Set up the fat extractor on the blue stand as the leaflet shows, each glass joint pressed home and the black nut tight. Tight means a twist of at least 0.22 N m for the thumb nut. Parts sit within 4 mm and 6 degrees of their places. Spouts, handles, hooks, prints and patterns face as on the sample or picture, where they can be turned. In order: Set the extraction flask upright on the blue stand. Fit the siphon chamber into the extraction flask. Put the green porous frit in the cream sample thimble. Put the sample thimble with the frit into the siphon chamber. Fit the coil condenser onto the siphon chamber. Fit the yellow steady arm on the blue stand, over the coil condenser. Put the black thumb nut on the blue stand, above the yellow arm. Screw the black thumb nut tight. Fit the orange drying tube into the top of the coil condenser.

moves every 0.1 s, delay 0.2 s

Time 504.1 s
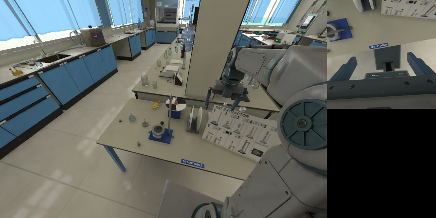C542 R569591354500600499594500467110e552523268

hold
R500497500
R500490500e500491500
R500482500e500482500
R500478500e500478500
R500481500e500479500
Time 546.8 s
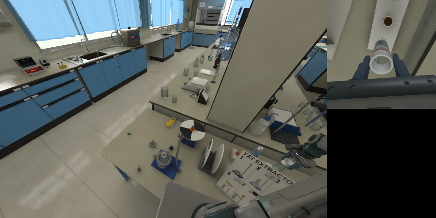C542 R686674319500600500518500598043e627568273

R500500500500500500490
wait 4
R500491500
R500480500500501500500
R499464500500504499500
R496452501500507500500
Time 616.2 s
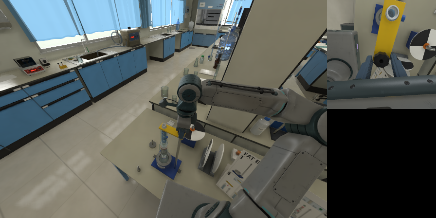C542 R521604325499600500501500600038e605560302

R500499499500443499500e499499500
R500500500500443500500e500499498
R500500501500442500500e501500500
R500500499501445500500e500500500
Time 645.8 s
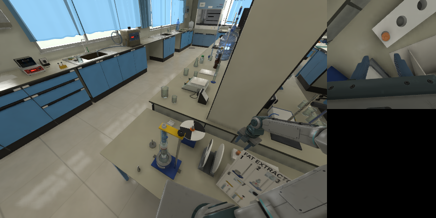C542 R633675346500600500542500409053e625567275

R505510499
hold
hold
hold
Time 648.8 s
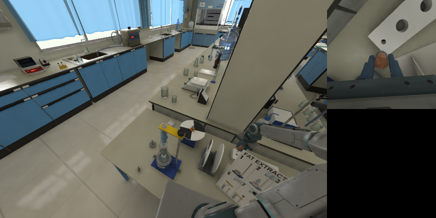C542 R631677347500600501540500408028e623563275

R461451499e473466490
R459452499e472468490
R459453499e471470490
R457455499e469472490
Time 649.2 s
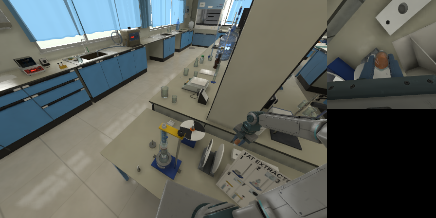C542 R613653346500600501540500408028e611548270

R456456498e468474490
R454457498e467476490
R453458498e466478490
R451461497e465480491
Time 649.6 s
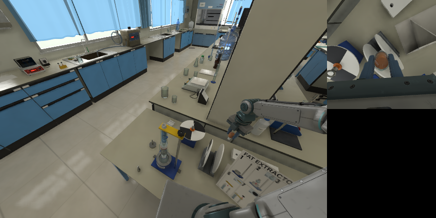C542 R594633346500600501540500408028e597536266

R450462497e465482491
R449464497e465484491
R449465497e466486492
R447467496e468488493
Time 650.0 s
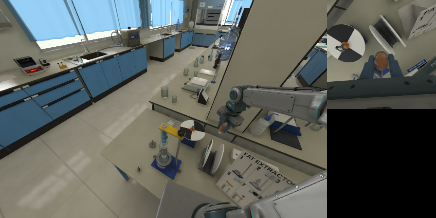C542 R573617344500600501540500408028e581528261

R446469496e472491494
R445471496e476494496
R444473495
R443475494
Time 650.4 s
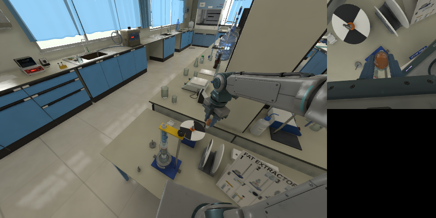C542 R553605342500600501540500408028e569524258

R443477494
R441480494
R441483494
R445488494
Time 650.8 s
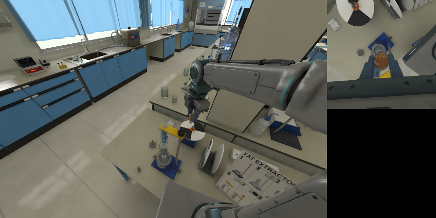C542 R528594340500600501540500408028e558522259

R452492494
R465496496
R478500497
R490501499
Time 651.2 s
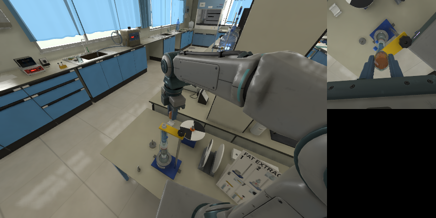C542 R505589337501600500540500408028e543522258

hold
hold
hold
R500507497
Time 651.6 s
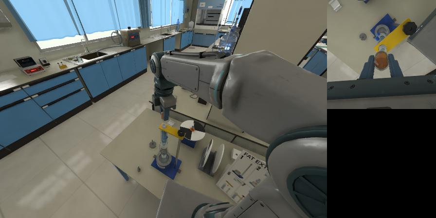C542 R502589337500600500540500408028e540522258

R499513495
R499515496
R500514499
R500512500
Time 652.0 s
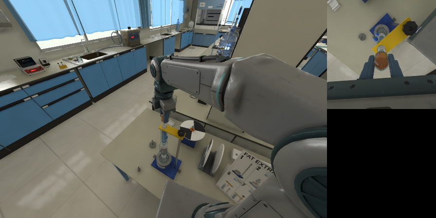C542 R501594335500600500540500408028e541522258

R501510500
R501508500
R501508500
R500509500
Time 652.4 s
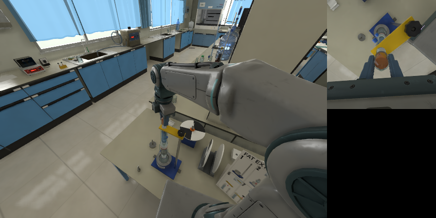C542 R501597336500600501540501408028e539522258

hold
hold
hold
R501503500
R501500500
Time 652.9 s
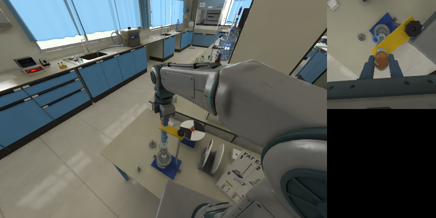C542 R501597336500600501540501408028e539522258

R501499500
R500499500500500500516
R500499500
hold
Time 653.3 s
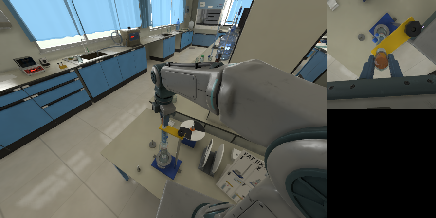C542 R501597335500600500540500408045e540522258

hold
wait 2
R500500500500500500480
hold
hold
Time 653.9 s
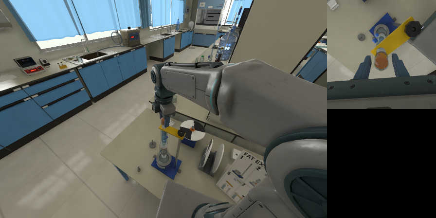C542 R502597335500600500540500408039e539522258

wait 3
R500499500
R500498500
hold
hold
R500498500
hold
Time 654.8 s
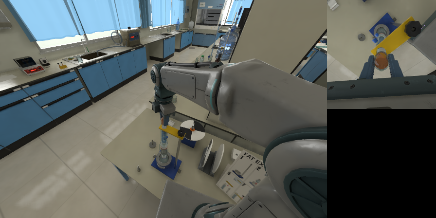C542 R501597335500600500540500408029e539522258

hold
hold
R500499500
R500500500
hold
R501500499500500500516
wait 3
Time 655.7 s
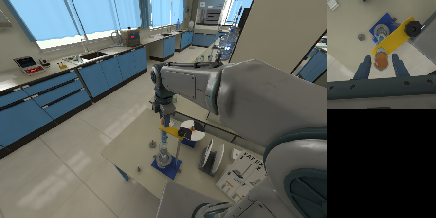C542 R502597335500600500540500408045e540522258

hold
R500500500
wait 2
R500492500500500500540
R500482500500500500540
R500470500500500500540
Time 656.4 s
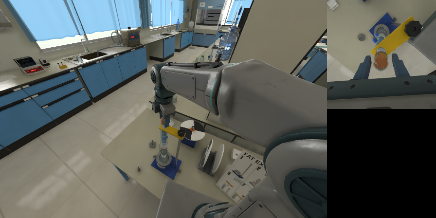C542 R501596335500600500540500408050e540522258

R501462499500500500529
R503463493e522500502
R507469486
R513473477
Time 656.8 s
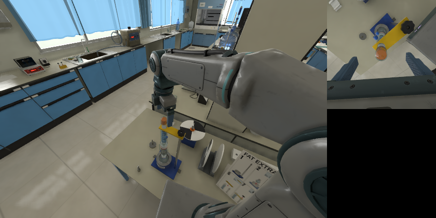C542 R502583335500600500540501408110e547522258

R515477472
R513483476
R508490484
R503496492
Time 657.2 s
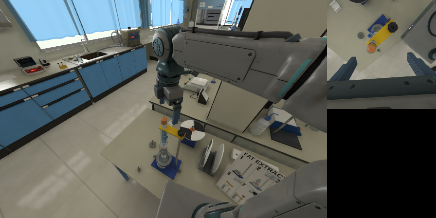C542 R507572324500600501540501408110e566524260

R501499498
hold
hold
hold
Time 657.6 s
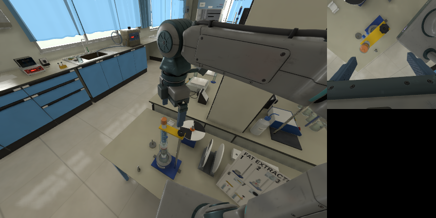C542 R508570322500600501540501408110e569524260

hold
hold
hold
hold
